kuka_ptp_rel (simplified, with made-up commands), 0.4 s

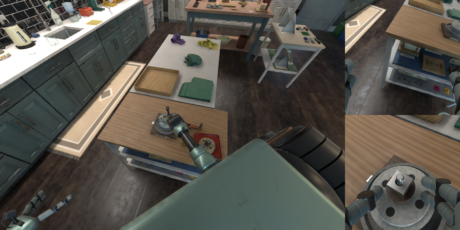R joints 6 1 82 -8 -44 103, 609 -272 111, 69 -12 -71, -16 -99 1, 52, tips 0 -36 146, 12 34 147, -12 34 147. L joints -30 54 94 128 -33 8, 431 367 179, 65 -57 -50, -56 -81 18, 126, tips 0 75 145, 12 -74 147, -12 -74 147. Torso joints 887. Base. Head -30 52. Camera 117 -36 841, 53 -31 -79, -50 -87 0

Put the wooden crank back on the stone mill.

R: PTP_REL {A1 -0.52, A2 0.18, A3 7.65, A4 1.06, A5 -7.07, A6 -1.31}
R: GRIP(52.5)
